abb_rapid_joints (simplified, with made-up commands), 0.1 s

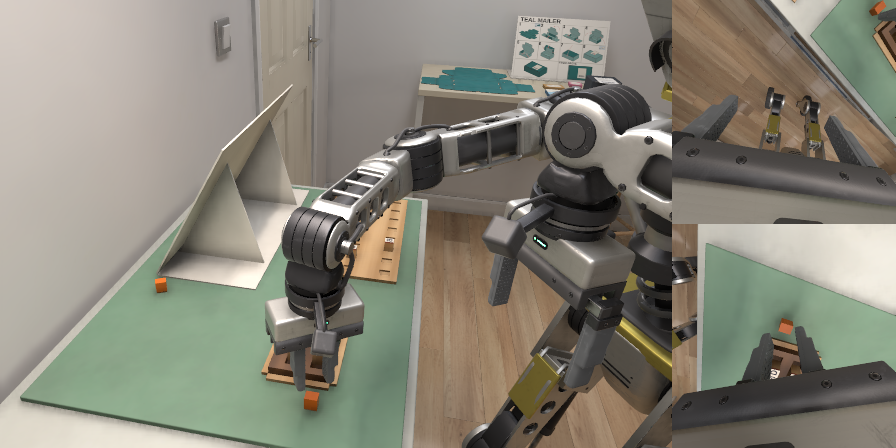R joints 82 2 -79 49 -103 93 -47, 560 -23 72, 0 0 -100, 100 5 0, 29. L joints 109 40 -86 110 -70 99 -108, 381 135 237, 0 0 -100, 0 -100 0, 110. Torso joints 418. Base. Camera 703 431 570, -30 -82 -49, -95 32 3
T_ROB_R: MoveAbsJ [81.6,2.3,-78.6,49.1,-103.4,93.0,-47.0], v10, fine, tool0;
T_ROB_R: g_MoveTo 28.7;
T_ROB_L: MoveAbsJ [109.2,40.1,-86.5,110.3,-70.5,99.5,-107.6], v10, fine, tool0;
T_ROB_L: g_MoveTo 110.0;
Set_torso [417.7];
Set_base [0.0,0.0,0.0];

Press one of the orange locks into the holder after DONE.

T_ROB_R: MoveAbsJ [81.4,2.1,-78.3,48.4,-103.8,92.8,-38.5], v30, fine, tool0;
Set_base [-0.1,0.0,0.0];
